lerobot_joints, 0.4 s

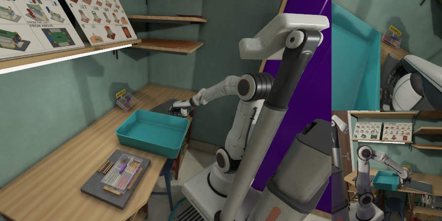R joints 23 -5 130 51 38 -97, 555 -67 25, 15 6 -99, 94 30 16, 2, tips 25 49 155, 25 84 157, 9 61 106, -14 57 94, -30 56 85. Torso joints 316. Base. Camera -177 585 652, 69 -52 -49, -58 -81 4
{"j1.pos": 22.9, "j2.pos": -5.1, "j3.pos": 129.7, "j4.pos": 51.1, "j5.pos": 38.2, "j6.pos": -96.8, "grip.pos": 2, "thumb_x.pos": 24.8, "thumb_y.pos": 49.2, "thumb_z.pos": 154.9, "index_x.pos": 25.5, "index_y.pos": 84.1, "index_z.pos": 156.8, "middle_x.pos": 8.8, "middle_y.pos": 61.4, "middle_z.pos": 105.7, "ring_x.pos": -13.7, "ring_y.pos": 57.0, "ring_z.pos": 93.9, "little_x.pos": -30.5, "little_y.pos": 55.5, "little_z.pos": 85.1, "t1.pos": 316.2, "forward.pos": 0.0, "left.pos": 0.0, "turn_left.pos": 0.0}

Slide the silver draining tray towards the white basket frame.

{"j1.pos": 22.9, "j2.pos": -3.6, "j3.pos": 130.9, "j4.pos": 55.4, "j5.pos": 36.7, "j6.pos": -101.1, "grip.pos": 1, "thumb_x.pos": 24.9, "thumb_y.pos": 49.3, "thumb_z.pos": 154.9, "index_x.pos": 25.7, "index_y.pos": 83.8, "index_z.pos": 157.2, "middle_x.pos": 8.7, "middle_y.pos": 61.4, "middle_z.pos": 105.8, "ring_x.pos": -13.7, "ring_y.pos": 57.0, "ring_z.pos": 94.0, "little_x.pos": -30.3, "little_y.pos": 55.6, "little_z.pos": 85.2, "t1.pos": 316.3, "forward.pos": 0.0, "left.pos": 0.0, "turn_left.pos": 0.0}
